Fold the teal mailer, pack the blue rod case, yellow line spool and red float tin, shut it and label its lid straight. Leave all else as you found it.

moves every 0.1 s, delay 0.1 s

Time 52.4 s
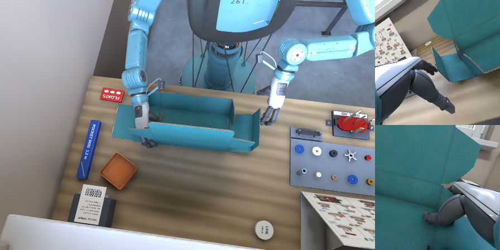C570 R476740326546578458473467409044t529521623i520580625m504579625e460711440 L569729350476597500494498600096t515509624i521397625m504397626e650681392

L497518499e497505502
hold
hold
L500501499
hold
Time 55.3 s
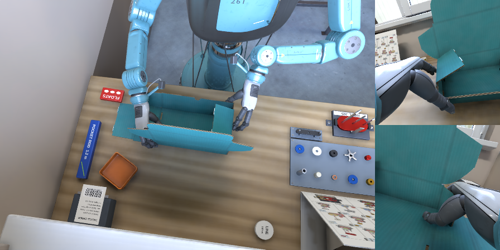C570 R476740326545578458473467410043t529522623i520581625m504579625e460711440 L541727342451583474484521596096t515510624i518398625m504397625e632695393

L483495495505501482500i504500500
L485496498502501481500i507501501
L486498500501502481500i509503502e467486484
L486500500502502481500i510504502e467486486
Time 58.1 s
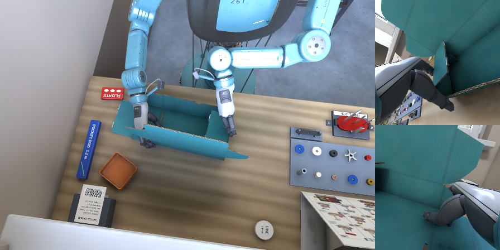C570 R475740326546578457471467410042t529524623i518583625m504579625e460711440 L538726338523596485489518598095t515506625i513392623m502399625e599681380

L528509506503506519500t500504499i502504502
L529508505502505519500t500504499i502502501m500497500
L529509503502504519500
L528511501502504519500
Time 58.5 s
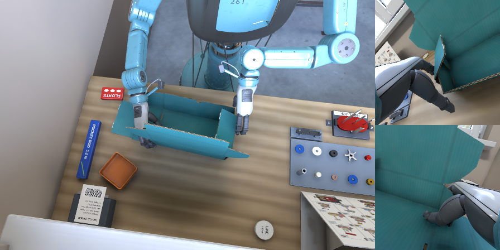C570 R475740326546578457472467410042t529524623i519582625m504579625e460711440 L548728341491599486495513599096t515509624i520397625m504397625e624686383

L526512499502504519500i501500500
L523512497501504519500i500499500e543501525
L516509497501502514500
hold
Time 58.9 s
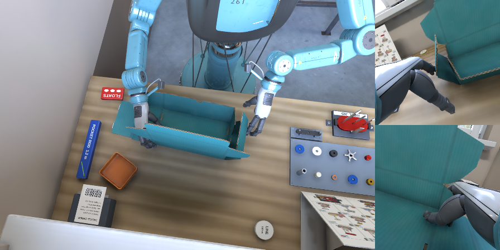C570 R475740326546578457472467410042t529524623i519582625m504579625e460711440 L558732341464593489497510599096t515510624i522398625m504397625e644689394

L501502499
hold
hold
L499497500496496501500
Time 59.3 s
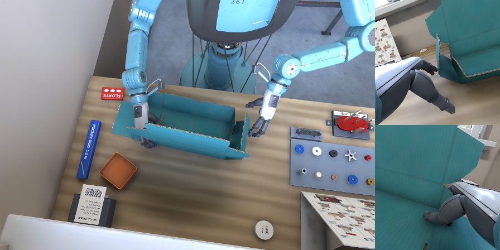C570 R475740326546578457472467410042t529524623i519582625m504579625e460711440 L559733341459591490497510600096t515510624i522397625m504397625e647688396

L497492500493493503500
L492490502493493504500
L487490503495496504500
L482490504495497504500
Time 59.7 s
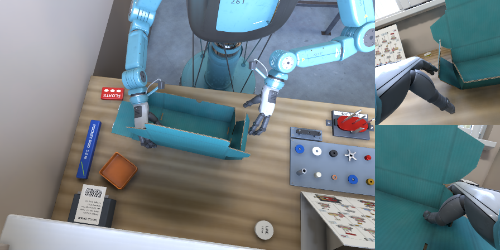C570 R475740326546578457472467410042t529524623i519582625m504579625e460711440 L558730341457588480489517598096t515510624i522397625m504397625e646692398

L480491503495497504500
L479493501496498504500e484507497
L479494496497500504500
L480495487498503503500i500501500
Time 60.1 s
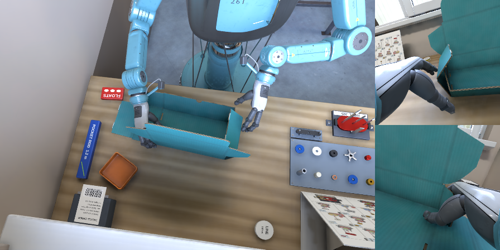C570 R475740326546578457472467410042t529524623i519582625m504579625e460711440 L549726342452584472484523596096t515510624i521396625m504397625e640696398

L481497479499505501500
L483498476500505500500
L485498478501504499500
L486498483504502493500e481485479
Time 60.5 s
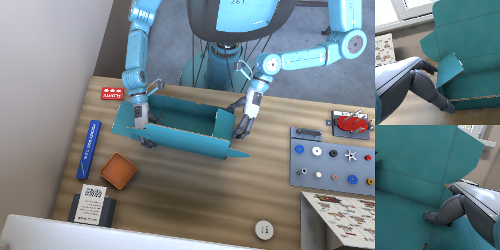C570 R475740326546578457472467410042t529524623i519582625m504579625e460711440 L541724334450582474490524597096t515511623i521397625m504397625e634694393

L486497489507500486500
L487498495505499482500t501498501i501500500
L489500498501499480500
L491502499499499480500t503495502
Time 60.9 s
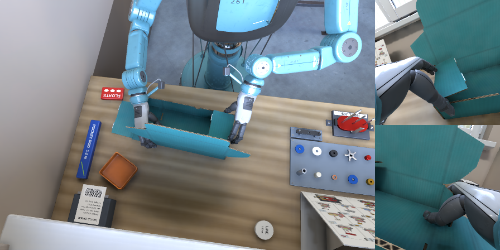C570 R475740326546578457472467410042t529524623i519582625m504579625e460711440 L538723331463591479493520598096t513512623i520396624m504397625e624688385

L492502500500499480500i501502501
L492503500501498481500t503495502
L492504499501498481500i501503501e468487492
L493505499501499481500t504496501i501504501m502501500e468486493
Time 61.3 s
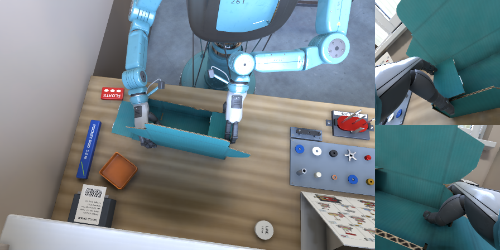C570 R475740326545578457472467410042t529524623i519582625m504579625e460711440 L536723331490597478496522597096t514511623i521395624m503396625e612684380

L493505499501499481500i502505501
L494506499501499481500t504495502i502505502
L494506499502499482500t504494502i502506502m503501501
L496506500502500488500i502508502
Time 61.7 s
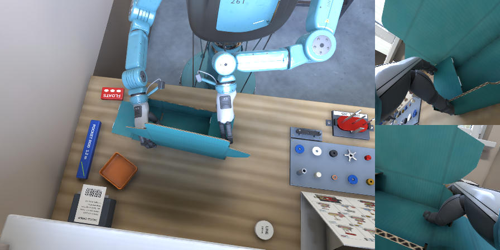C570 R475740326545578457472467410042t529524623i519582625m504579625e460711440 L535723330520595478500523597096t514511623i521396625m502396625e599679379

Lt505493502i502508502m504502500
Li502509502
L498505499t505493502i502510502m504502500
hold
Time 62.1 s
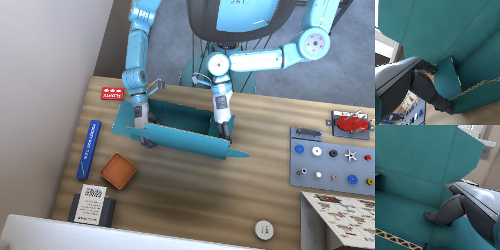C570 R475740326546578457472467410042t529524623i519582625m504579625e460711440 L535723330527594478500523597096t515511623i521397625m503396625e594678379

R504512500501500504500 L496504500505504499500t505492502i501511503
R503512499501503504500 L493502502511508498500i501513503
R502512499501505503500 L489502504516511498500t504491502i501514503m504502500
R501513498501506503500 L486505505519511499500t502492502i501514503
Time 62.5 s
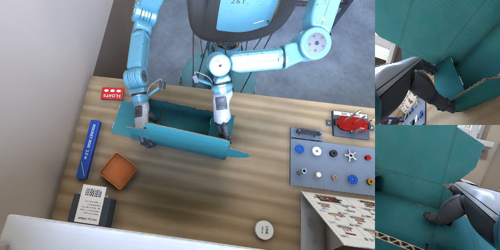C570 R475740326544578456469467411042t529523623i519582625m504579625e462712440 L535723331528594484506515599096t518509624i521400626m500395625e594677378

R501513498501505504500 L485508505520511500500m507504501
R501513498500503504500 L487512504521512501500t500496501m511505502e495493498
L490514502522514501500t499499500i500495500m516507503e498488495
L495517501524514501500t498501499i500487498m521508504e498487494
